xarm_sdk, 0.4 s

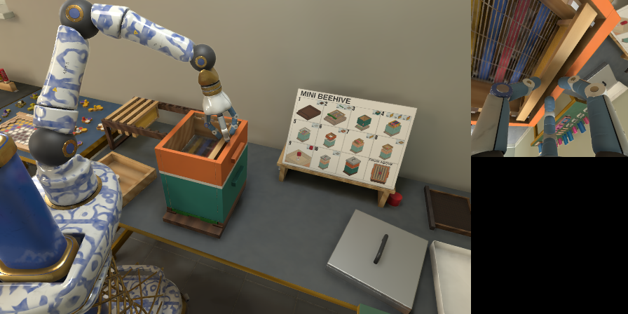R 210 -460 335, -9 -24 -97, -34 -90 26, 32, tips 0 -24 147, 21 12 146, -20 12 146. Base. Camera -601 -478 884, 78 -1 -62, -1 -100 0
arm.set_servo_cartesian([209.9, -459.5, 334.9, 165.0, -0.1, -20.6])
arm.set_gripper_position(190)
arm.move_thumb(0.0, -24.3, 146.8)
arm.move_index(20.6, 12.0, 146.2)
arm.move_middle(-20.4, 12.0, 146.2)
base.move(0.0, 0.0, 0.0)

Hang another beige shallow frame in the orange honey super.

arm.set_servo_cartesian([212.6, -455.8, 361.0, 164.6, 0.1, -20.6])
arm.move_thumb(0.0, -24.9, 146.8)
arm.move_index(20.0, 11.6, 146.4)
arm.move_middle(-20.6, 12.0, 146.2)
